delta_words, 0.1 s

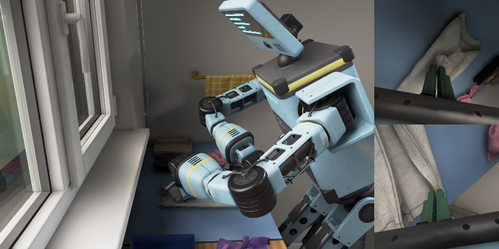R 209 630 1180, -2 77 64, 8 -63 77, 4. L -25 622 1117, 0 83 56, -38 -52 76, 5. Base. Camera 1416, -1 30 95, 100 3 0

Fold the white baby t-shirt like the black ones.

R down 1 tipaway 0 close 4 L down 4 near 1 ccw 1 open 2
